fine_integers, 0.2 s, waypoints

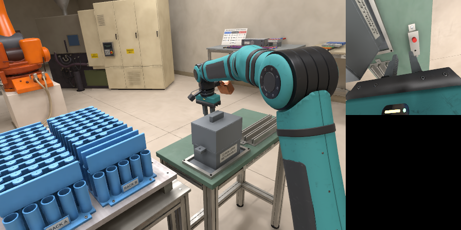R 534 -616 86, -4 -9 -100, 92 -39 0, 30. Camera 211 358 536, 43 -82 -38, -89 -44 -8
53428,-61574,8612,25693,17094,-1281,2953

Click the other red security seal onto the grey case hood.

57287,-62241,5783,24685,16422,-3485,2954
